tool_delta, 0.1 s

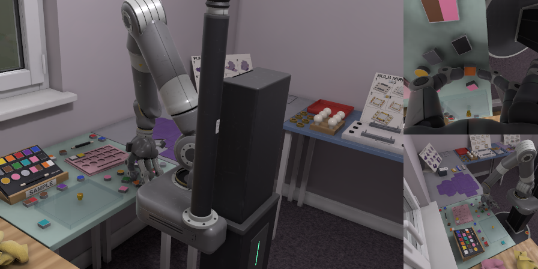R -182 741 1287, -9 98 -16, 64 -6 -76, 26, tips 0 -26 158, 30 125 157, 0 24 160, -30 124 157. Base. Camera 756, 3 39 92, 100 -7 0

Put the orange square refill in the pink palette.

R500500501500500500501t500500500i500500500m500500500r500500501 B500500500
